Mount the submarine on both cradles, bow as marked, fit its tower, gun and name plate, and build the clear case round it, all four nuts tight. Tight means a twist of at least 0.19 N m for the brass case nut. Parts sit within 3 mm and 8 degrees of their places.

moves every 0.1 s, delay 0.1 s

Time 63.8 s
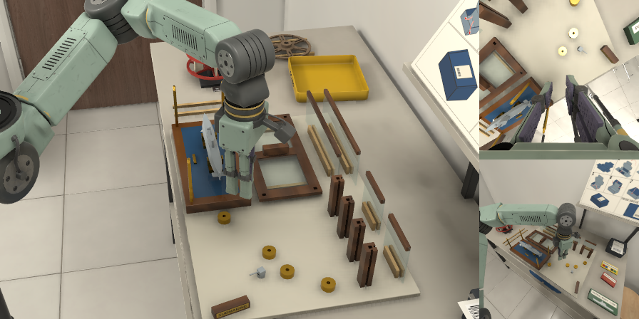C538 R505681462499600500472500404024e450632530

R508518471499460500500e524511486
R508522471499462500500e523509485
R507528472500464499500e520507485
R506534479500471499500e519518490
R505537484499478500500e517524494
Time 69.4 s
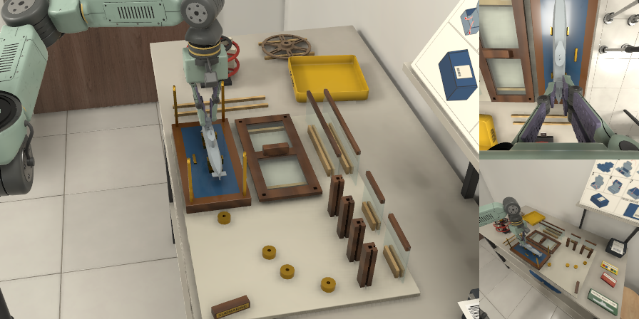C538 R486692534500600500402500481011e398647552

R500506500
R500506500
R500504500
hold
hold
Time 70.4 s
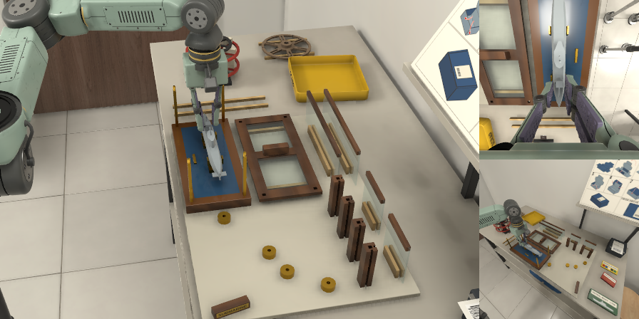C538 R486694534500600500402500482020e398648552

hold
R501490500
R501478497
R502470482500499500500
R504468466500497500540
R506475451500497500540
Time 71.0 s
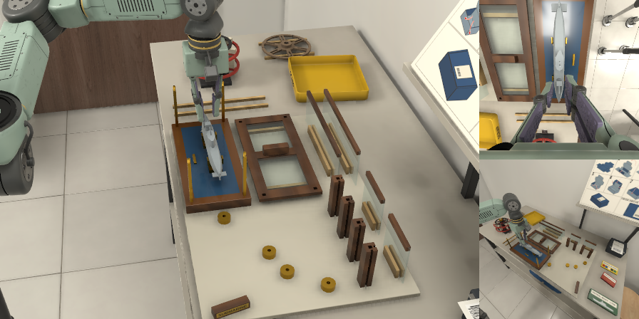C538 R487682527501600500402501480021e402641550

R506484442500497500540
R507492439500496500540
R507496439499496500540
R507499436499496501534
R507501439499496500500e542497488
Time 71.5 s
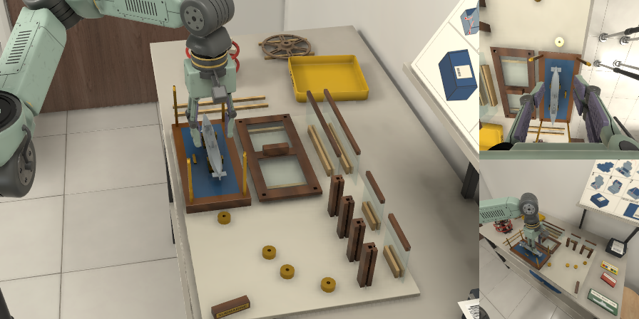C538 R490678493500600501404500473060e417631544

R507503438499497500500e545500486
R508505437499497500500e551505483
R508507439499496500500e550504479
R507510439499496500500e552510476
R507513440499497500500e550508471
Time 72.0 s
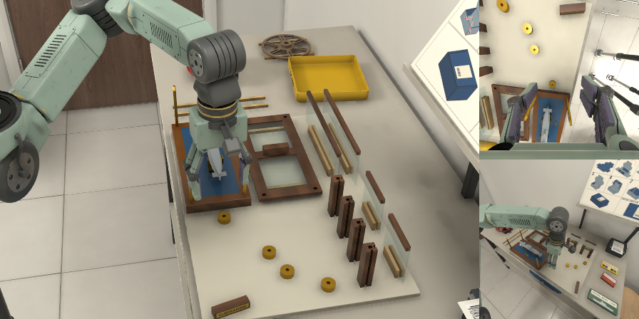C538 R494681459500600500406500467076e445633533

R507517441499497499500e545504467
R507523445500496499500e545515467
R506530449499497500500e541519467
R505539457499498500500e532517471
R504541471
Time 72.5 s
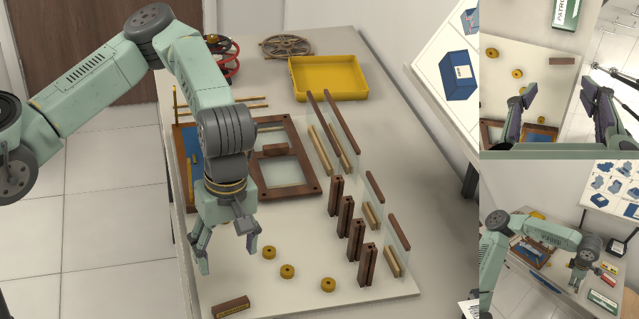C538 R497695430499600501408500461076e468639515

R503533486499499499500
R502522497
R500511501
R500503501
hold
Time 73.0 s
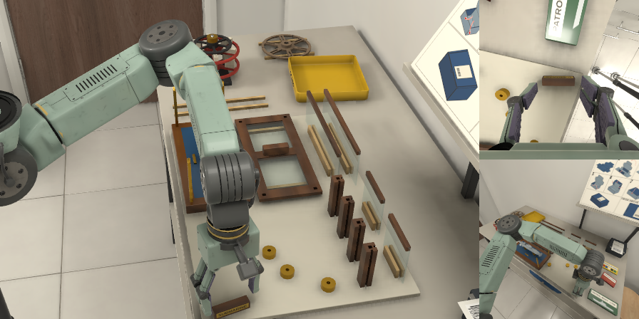C538 R498706426500600500408500461076e471643513

hold
hold
R500507500
R500514500
R500515500
R500512501
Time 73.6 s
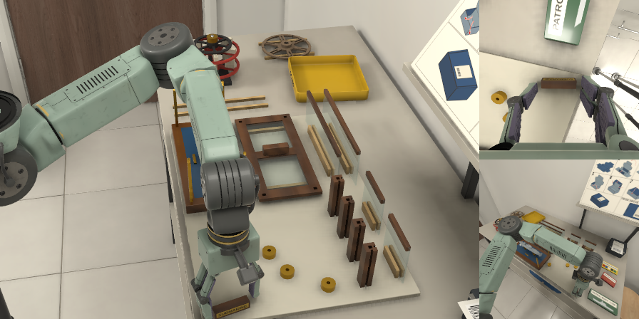C538 R498710426500600500408500461076e472645513

R500507500
hold
hold
R500500500500500500460
R500500500500500500460
R500500500500500500460
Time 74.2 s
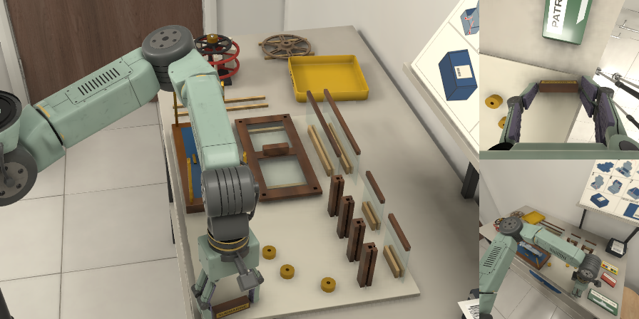C538 R498712426500600500408500461073e472646513

R500500500500500500460
R500500500500500500460
R500500500500500500490
R500500500500500500490
R500500500500500500490
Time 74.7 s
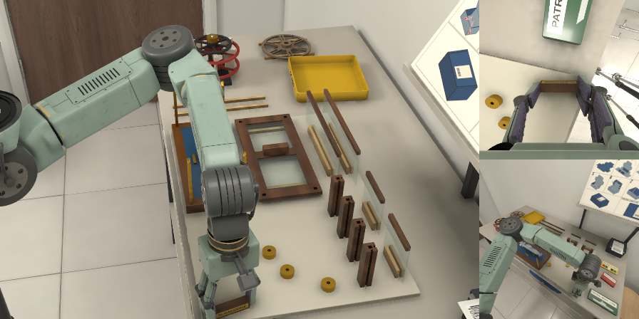C538 R498712426500600500408500461064e472646513

hold
hold
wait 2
R500489501
R500476502500499500500
R499461508500497500500
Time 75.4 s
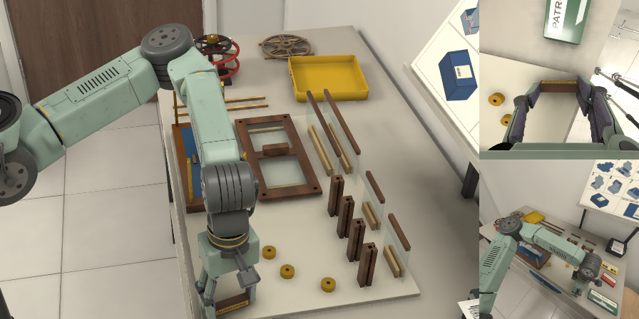C538 R498707427500600500408500460063e471644513

R497451516500494500500
R494450526500489501500
R492456535501485501500
R490465543501482500500
R489472548500480500500
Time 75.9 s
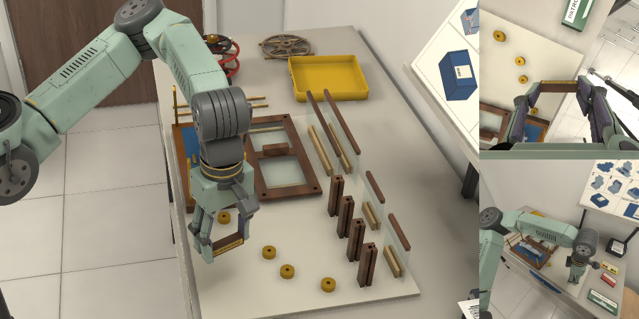C538 R495683442501600500420500441063e457632524

R489479552500479501500
R489485553501479501500
R488490554501477501500
R488493554500477501500
R488495555500477500500
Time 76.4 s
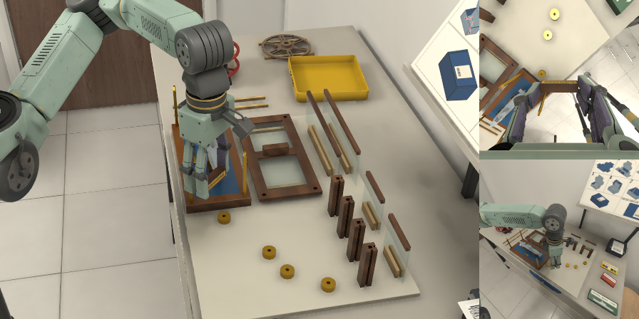C538 R488675471500600499451499413063e431631540

R489498554501478500500e457507518
R489502553501478501500
R489507552501478501500
R489513553501478500500
R489518550500480500500
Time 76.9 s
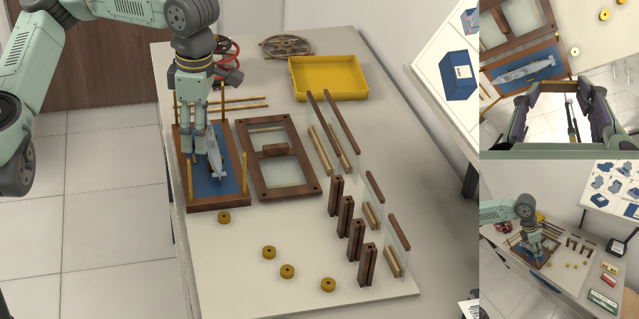C538 R482677500500600500490500400063e408636548

R490529547500481500500
R492538540501483500500
R494544528501488500500
R496546518501493500500
R499535508
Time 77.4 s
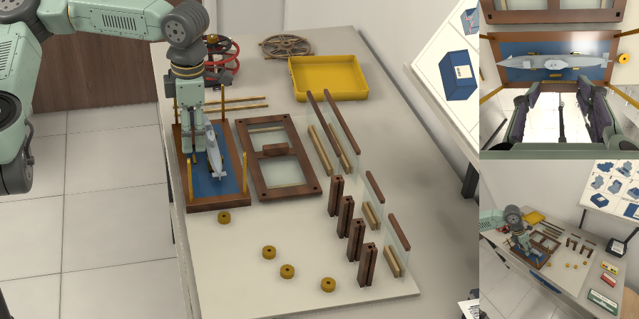C538 R478698520500600500518500402063e394646552

R500524502
R500510499
hold
R500500500
R500500500
hold
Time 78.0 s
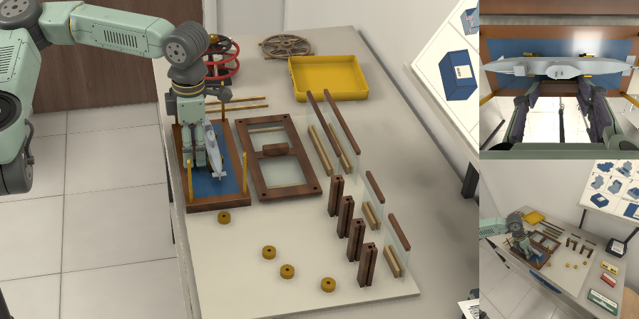C538 R478704520500600500518500402063e394649552

hold
R500503500
R500506500
R500507500
R500506500
R500504500
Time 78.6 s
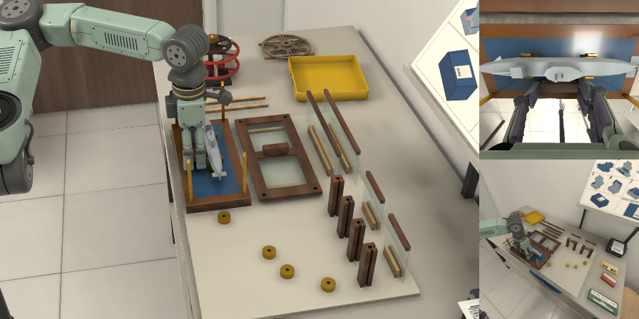C538 R478706520500600500518500402063e394650553

hold
hold
R500501500500499500510
R500501500500499500509
hold
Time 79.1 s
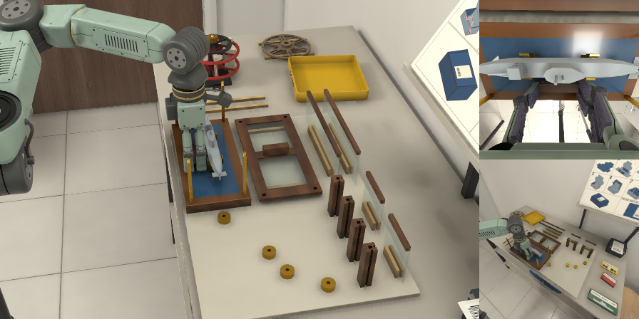C538 R478707520500600500519500402071e394650553

hold
hold
hold
R500489500
R501476500
R504462498
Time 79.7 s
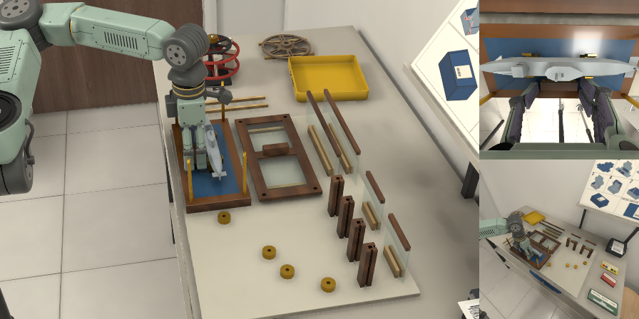C538 R478702520500600500519500402073e394648552

R509450495500500500460
R521447489
R533454483
R544467478
R552480474500501500500
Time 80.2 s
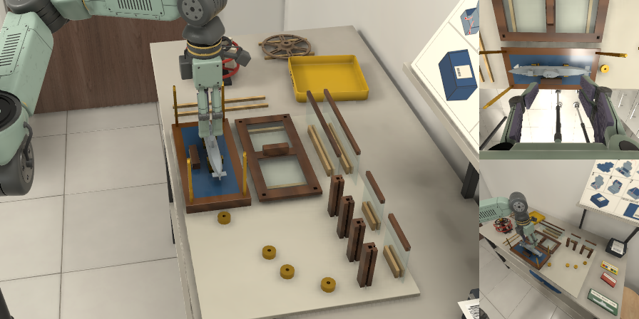C538 R492677513500600500519500402071e410634547

R556492472
R558500471
R557506472
R556510472
R557513472
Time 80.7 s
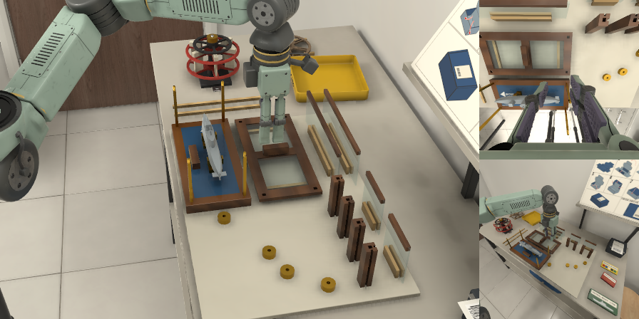C538 R522677498499600500518500402032e442632535

R556514472
R552515474
R545516478
R531517485
R517515492
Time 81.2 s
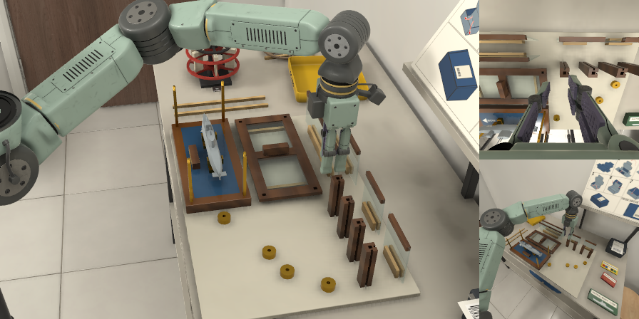C538 R547685485499600500518500402033e464637519

R507509497
R502504500
hold
hold
hold
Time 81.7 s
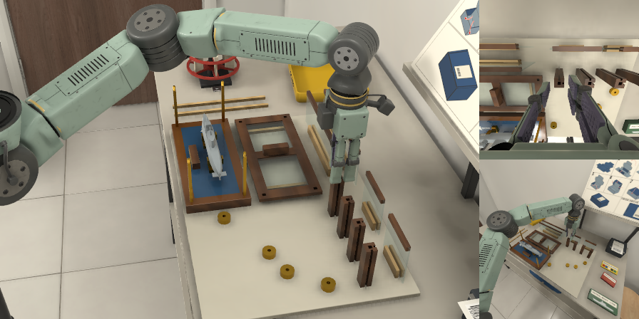C538 R549687485500600500518500402033e466639518

R500506500
R500513500
R501519500
R500522500
R500519500
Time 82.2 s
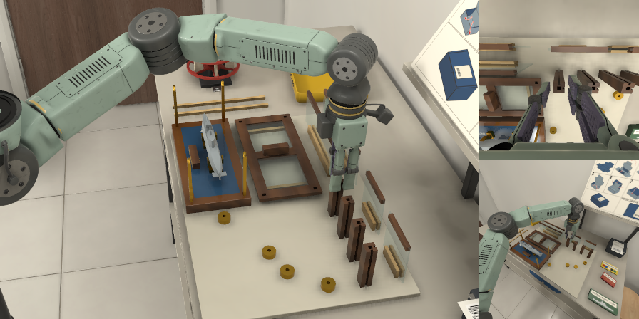C538 R549695485500600500518500402033e466642520

R500513500
hold
R500502500
hold
R500500500500500500468
hold
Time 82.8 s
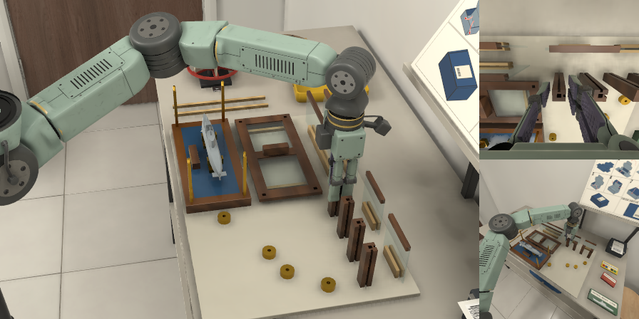C538 R549698485500600500518500402032e466643520

hold
hold
hold
hold
hold
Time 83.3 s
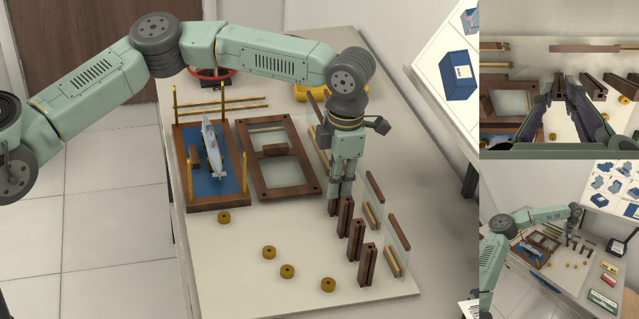C538 R549698485500600500518500402019e466643520

hold
hold
hold
R500492500
R499482500
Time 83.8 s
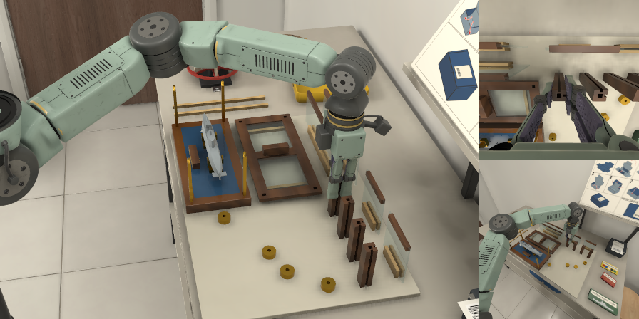C538 R549697485500600500518500402019e466643520

R493473499500499500500
R485467498500497500500
R474462498500492500500
R466459499500487501500
R460462500499481501500
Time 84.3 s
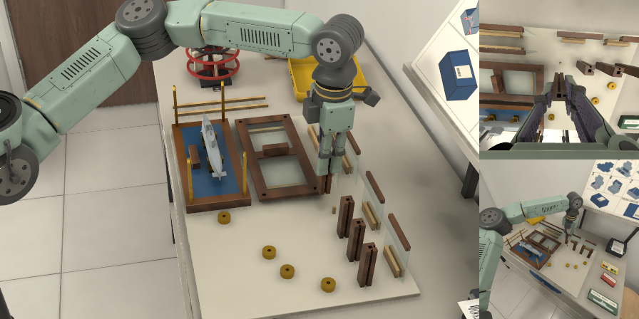C538 R538678484501600501529500404019e458632523

R457470500499477501500e472487517
R455476501500473501500e471494519
R457481503500470501500e470492517
R456485503499468501500e470497518
R456489503499468501500e469497516
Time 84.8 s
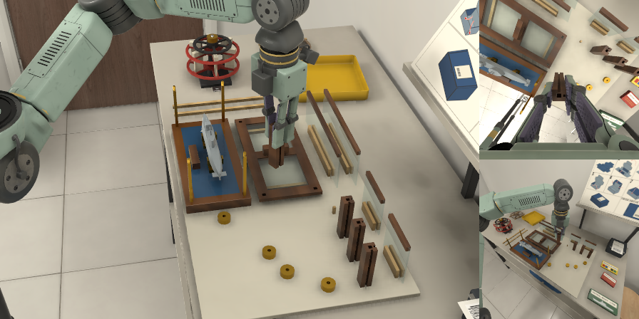C538 R514665485501600500573499432019e440626533

R457493503499467501500e469498515
R456493503500466501500e468499514
R457494504499467501500e464495511
R457496504499467501500e464497510
R459499504499469501500e468503511
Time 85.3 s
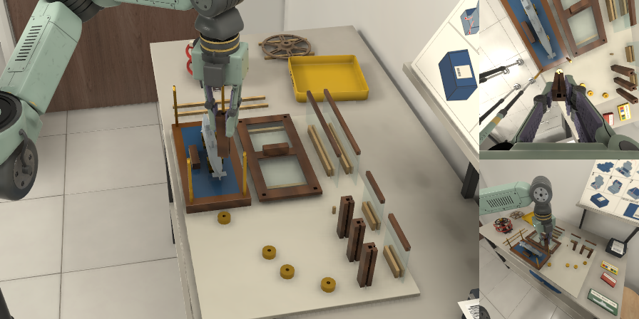C538 R490662487502600500599499487019e421624540

R465502503499473501500e470501508
R476506502500481501500
R487508501500490501500
R495506500
hold
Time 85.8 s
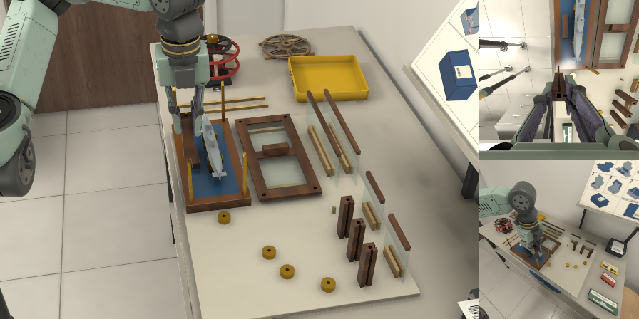C538 R479664487501600500599499517019e410625542

R500500500
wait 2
R500505500
R500509500
hold
R500502500
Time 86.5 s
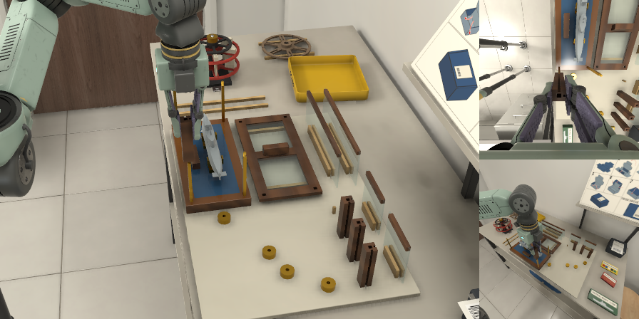C538 R479667488500600500599500517019e410625543

hold
hold
R500505500
R500512500
R500522500
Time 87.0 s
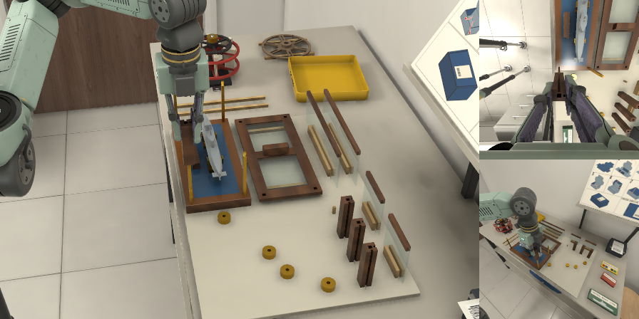C538 R479669488500600500599499517019e410626543

R500529500
R500533500e502514506
R500534500e502515507
R500532500e502514506
R500527500
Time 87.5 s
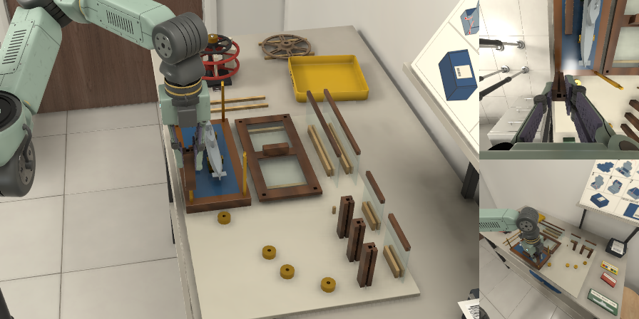C538 R479687488500600500599500517019e411633547

R500519500
R500512500
R500505500
hold
hold
R500501500500499500510
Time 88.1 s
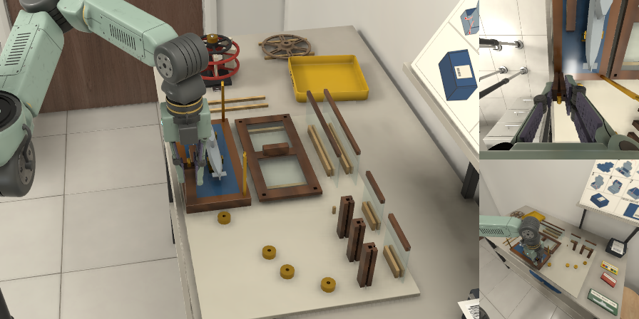C538 R479693488501600500599499517019e411635548

R500501500500499500509
R500500500500500500500
hold
hold
R500500500
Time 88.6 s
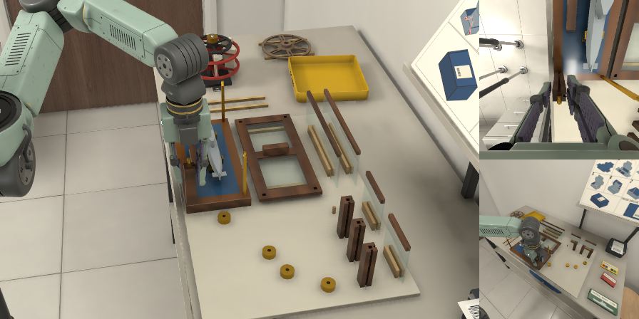C538 R479693488501600500598499518028e411635548

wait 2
R500490500
R500479500
R502470500
R506465498
R520467495
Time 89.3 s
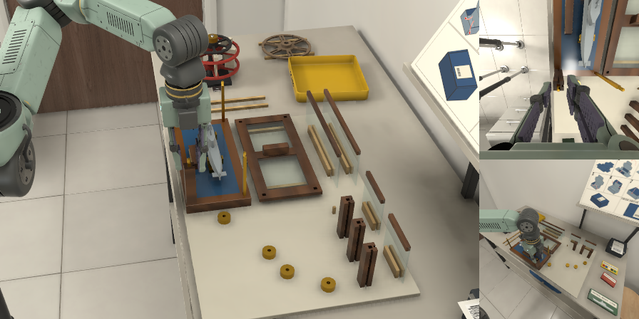C538 R480681487501600500598499518028e411630545

R536472491500500501504e535486486
R549484488e553502487
R556495486e558510485
R558504486e553508481
R558508486e549505477
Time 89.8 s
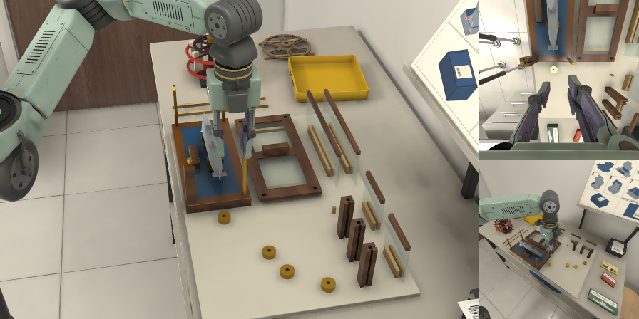C538 R506673481499600500598501518032e438630536

R557511486e545506475
R558513487e544509472
R558514486
R557515486
R552517488
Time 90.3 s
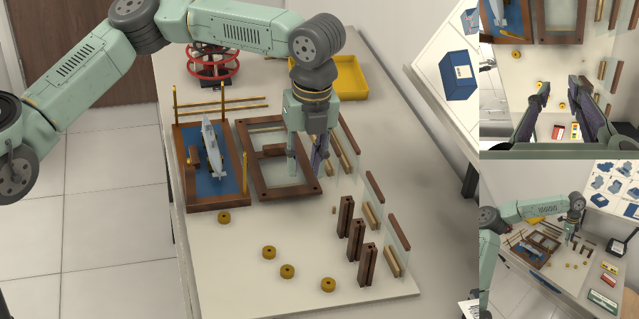C538 R538679473498600500598501518032e462634519

R545518490
R530517493
R516515497
R506509500
hold
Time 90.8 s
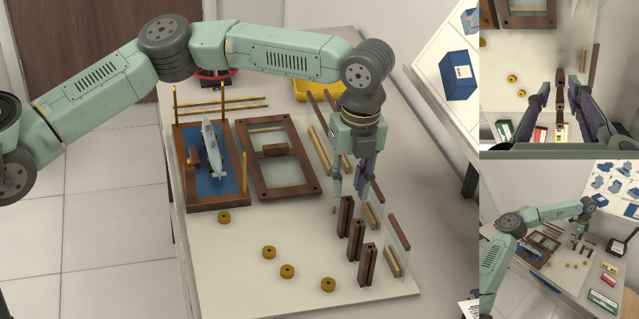C538 R552687470499600500598501518032e472640510

hold
hold
R500506500
R500513500
R500520500
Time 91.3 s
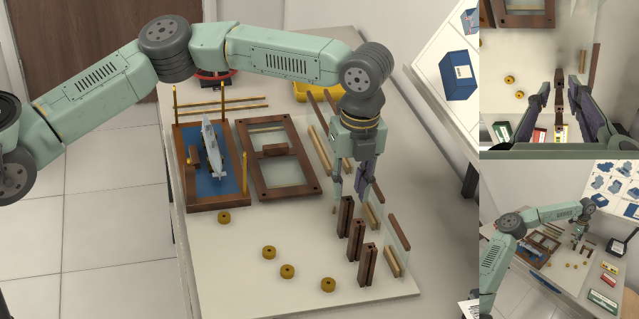C538 R552690470500600500598500518032e472641510

R500522500
R500520500
R500512501
R500506500
hold
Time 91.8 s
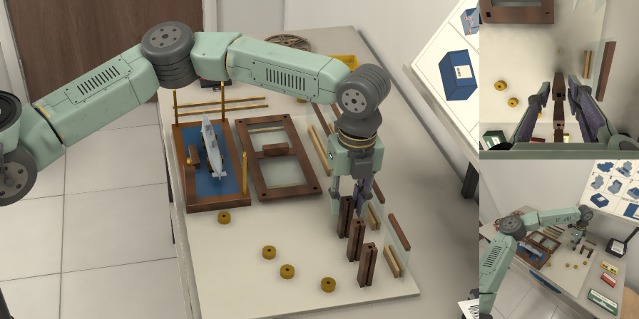C538 R552698470500600500598500518032e472644512

hold
R500500500500500500468
hold
hold
hold
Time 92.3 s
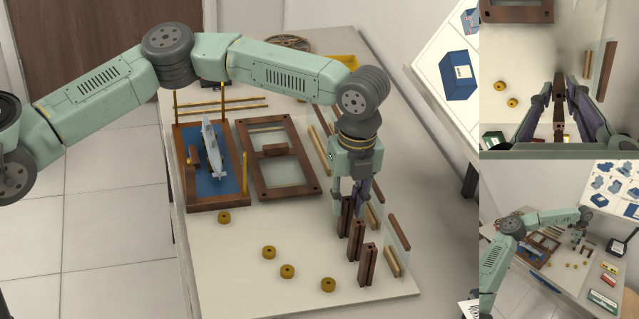C538 R552698470500600500598500518020e472644512

hold
hold
hold
hold
hold
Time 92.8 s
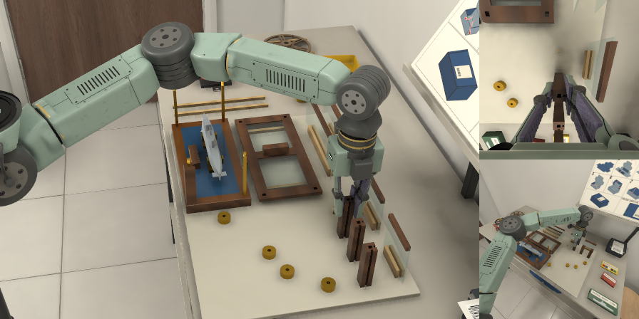C538 R552698470500600500598500518019e472644512

hold
R500492500
R499484501
R495480506500503500500
R490480514500507500500
R483479526500513500500
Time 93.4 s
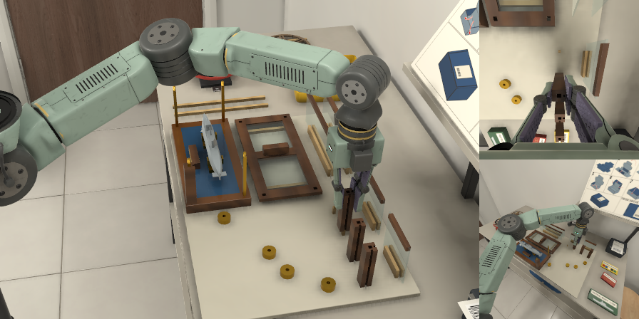C538 R550692472500600500599500514019e470641514

R477480535500518500500
R473482540500521500500
R472483541500522501500
R472484542500522501500e470500527
R472485541500522501500
